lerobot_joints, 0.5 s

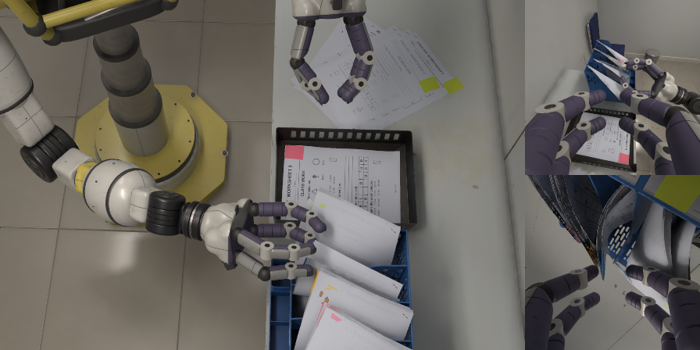R joints 27 -9 -29 93 -131 27 23, 842 226 985, 62 77 16, -62 60 -51, 51, tips 30 -38 234, 29 39 234, -29 38 235, -29 -38 234. L joints -41 102 73 142 -100 67 -36, 595 371 1155, 76 -21 -62, -27 -96 0, 25, tips 30 25 235, 29 -25 235, -29 -25 235, -29 26 234. Torso joints 539. Camera 1298 -55 2491, -39 15 -91, 36 93 0
{"right_j1.pos": 27.1, "right_j2.pos": -8.6, "right_j3.pos": -28.9, "right_j4.pos": 93.1, "right_j5.pos": -130.7, "right_j6.pos": 27.4, "right_j7.pos": 22.8, "right_grip.pos": 25, "right_thumb_x.pos": 29.6, "right_thumb_y.pos": -37.9, "right_thumb_z.pos": 234.2, "right_index_x.pos": 29.5, "right_index_y.pos": 38.5, "right_index_z.pos": 234.2, "right_middle_x.pos": -29.5, "right_middle_y.pos": 38.5, "right_middle_z.pos": 234.5, "right_ring_x.pos": -29.5, "right_ring_y.pos": -38.3, "right_ring_z.pos": 234.5, "left_j1.pos": -41.0, "left_j2.pos": 101.8, "left_j3.pos": 72.8, "left_j4.pos": 142.2, "left_j5.pos": -100.2, "left_j6.pos": 67.4, "left_j7.pos": -35.9, "left_grip.pos": 13, "left_thumb_x.pos": 29.7, "left_thumb_y.pos": 25.5, "left_thumb_z.pos": 234.5, "left_index_x.pos": 29.5, "left_index_y.pos": -25.4, "left_index_z.pos": 234.8, "left_middle_x.pos": -29.5, "left_middle_y.pos": -25.2, "left_middle_z.pos": 234.5, "left_ring_x.pos": -29.5, "left_ring_y.pos": 25.5, "left_ring_z.pos": 234.4, "t1.pos": 539.2}

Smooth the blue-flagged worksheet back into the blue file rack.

{"right_j1.pos": 27.3, "right_j2.pos": -8.7, "right_j3.pos": -28.8, "right_j4.pos": 92.9, "right_j5.pos": -130.7, "right_j6.pos": 27.4, "right_j7.pos": 22.8, "right_grip.pos": 18, "right_thumb_x.pos": 29.6, "right_thumb_y.pos": -30.8, "right_thumb_z.pos": 234.2, "right_index_x.pos": 29.5, "right_index_y.pos": 30.9, "right_index_z.pos": 234.2, "right_middle_x.pos": -29.5, "right_middle_y.pos": 28.9, "right_middle_z.pos": 234.5, "right_ring_x.pos": -29.5, "right_ring_y.pos": -28.8, "right_ring_z.pos": 234.5, "left_j1.pos": -41.0, "left_j2.pos": 101.8, "left_j3.pos": 72.8, "left_j4.pos": 142.1, "left_j5.pos": -100.2, "left_j6.pos": 67.4, "left_j7.pos": -35.9, "left_grip.pos": 13, "left_thumb_x.pos": 29.9, "left_thumb_y.pos": 26.0, "left_thumb_z.pos": 234.9, "left_index_x.pos": 29.5, "left_index_y.pos": -25.4, "left_index_z.pos": 234.8, "left_middle_x.pos": -29.5, "left_middle_y.pos": -25.0, "left_middle_z.pos": 234.6, "left_ring_x.pos": -29.5, "left_ring_y.pos": 25.6, "left_ring_z.pos": 234.7, "t1.pos": 539.2}
